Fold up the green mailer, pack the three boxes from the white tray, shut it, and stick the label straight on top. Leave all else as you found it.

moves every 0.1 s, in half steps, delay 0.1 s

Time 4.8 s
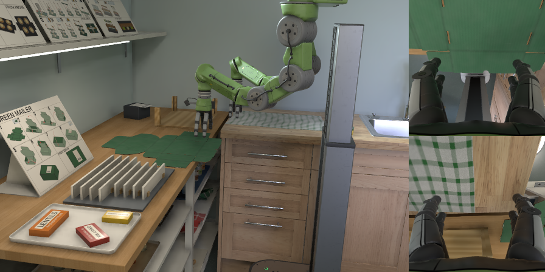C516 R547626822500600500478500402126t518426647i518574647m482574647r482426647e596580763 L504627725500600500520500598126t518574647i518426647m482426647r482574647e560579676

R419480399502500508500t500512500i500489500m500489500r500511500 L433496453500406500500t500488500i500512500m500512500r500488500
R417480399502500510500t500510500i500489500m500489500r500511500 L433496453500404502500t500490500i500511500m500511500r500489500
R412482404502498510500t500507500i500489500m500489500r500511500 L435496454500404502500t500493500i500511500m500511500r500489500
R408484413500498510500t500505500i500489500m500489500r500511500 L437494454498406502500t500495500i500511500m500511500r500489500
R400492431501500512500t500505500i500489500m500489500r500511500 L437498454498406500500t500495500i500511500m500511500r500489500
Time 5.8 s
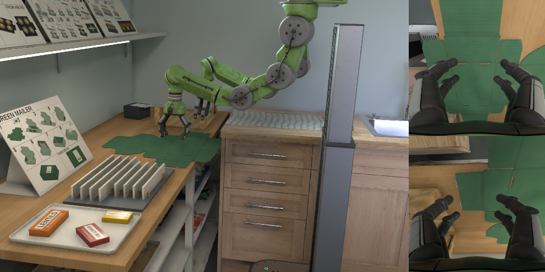C516 R498624791485599503479500402075t518451647i518542647m482542647r482458647e577582762 L471627704499600502401499515075t518549647i518458647m482458647r482542647e542578673

R387530544503500514500t500509500i500495500m500495500r500505500 L449510460515406511500t500491500i500505500m500505500r500495500
R395528545502500512500t500509500i500497500m500497500r500503500 L449512460514406509500t500491500
R425520534502500510500t500503499i500493499m500493499r500507499 L447512460514406509500t500497500i500508499m500508499r500492499
R459510521t500513497i500477494m500477494r500523494 L445512461514406509500t500487497i500523494m500523494r500477494
R486502509501500506500t500503500i500499500m500499500r500501500 L447514460515406511500t500497500i500500499m500500499r500500499
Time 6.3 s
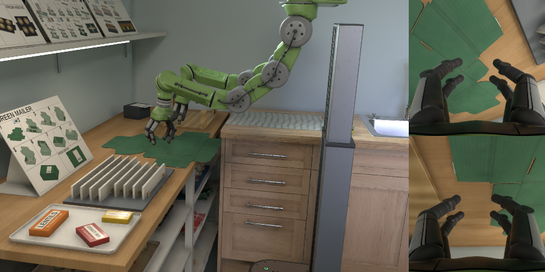C516 R470632801478597505480500402053t518464647i518533647m482533647r482467647e557575770 L456630694487599508424495436053t518536647i518467647m482467647r482533647e538580668

R498498502i500505501m500505501r500495501 L451512461512410510500i500494501m500494501r500506501
L468506472510436508500t500503501
L483502485505464505500
L495502495
L500500498500496502500
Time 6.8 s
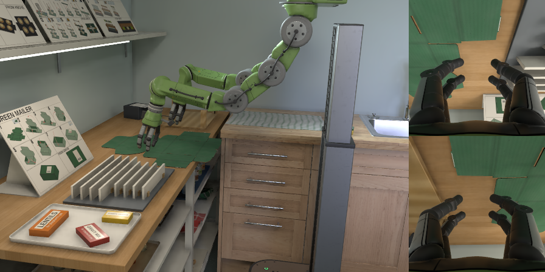C516 R469633802475597505480500402049t518467647i518532647m482532647r482468647e556574770 L445633686476597506478500403049t518533647i518468647m482468646r482532646e535579666

hold
hold
hold
hold
R503496497 L504496499
hold
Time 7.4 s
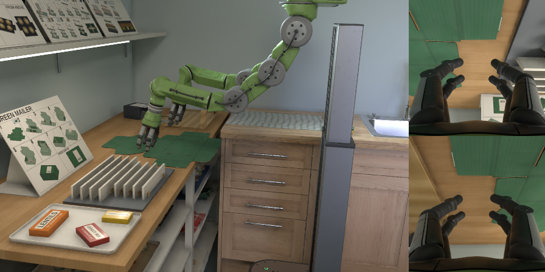C516 R468633802475597505480500402049t518467647i518533647m482533647r482467647e556574770 L444633686475597505480500402050t518533647i518467647m482467647r482533647e535579666

R504496499 L504498499
hold
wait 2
R503526497 L504522499
R504552499 L504548499
R504564499 L504564499
